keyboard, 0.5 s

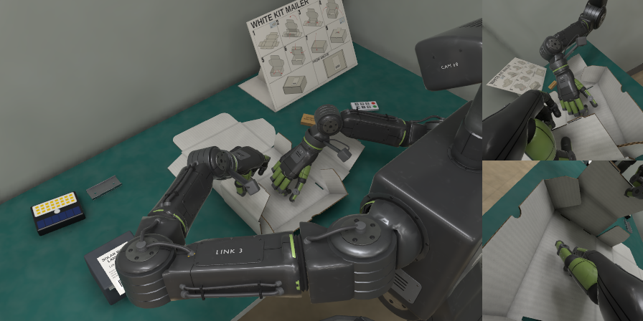R 163 983 859, 13 99 8, -88 15 -44, 0, tips 64 96 80, 23 81 105, 5 83 110, -13 78 106, -31 68 91. L 35 855 764, 14 98 16, -62 21 -76, 22, tips 17 -21 106, 17 -72 108, 6 -44 74, -10 -40 66, -21 -39 60. Base. Camera 989, 0 71 70, 100 0 0

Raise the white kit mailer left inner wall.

R> s1 L> a67 r17 s10 k5 q2 j4 x1
